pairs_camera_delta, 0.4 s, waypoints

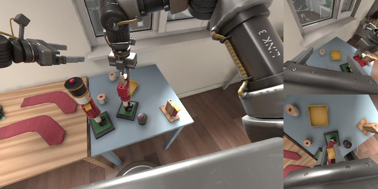R -78 -87 534, 0 60 80, 98 17 -13, 21. L -289 -172 454, 49 -27 83, 80 51 -31, 110. Base. Camera 609, 0 -63 -78

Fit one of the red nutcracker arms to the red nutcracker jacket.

R: position x=+0 y=+11 z=+14 rotation rx=+0.0 ry=+0.1 rz=-0.3 grip=-21 | L: position x=+0 y=+0 z=-1 | base forward=+0 left=+0 turn_left=+0.0
